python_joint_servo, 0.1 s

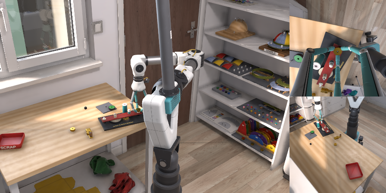R joints 125 95 -120 131 -94 90 85, 328 -356 834, 0 0 -100, -67 75 0, 24, tips 0 -18 200, 15 9 199, -17 9 199. Torso joints 259. Base. Camera -387 1154 1854, 36 -80 -49, -91 -41 1
arm.servo_j([2.176, 1.656, -2.088, 2.280, -1.633, 1.572, 1.476])
arm.gripper.move(0.024)
arm.move_thumb(0.000, -0.018, 0.200)
arm.move_index(0.015, 0.009, 0.199)
arm.move_middle(-0.017, 0.009, 0.199)
torso.move(0.259)
base.move(0.000, 0.000, 0.000)

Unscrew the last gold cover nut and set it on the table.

arm.servo_j([2.133, 1.655, -2.045, 2.279, -1.627, 1.567, 0.865])
arm.gripper.move(0.009)
arm.move_thumb(0.000, -0.008, 0.197)
arm.move_index(0.006, 0.001, 0.195)
arm.move_middle(-0.006, 0.003, 0.195)
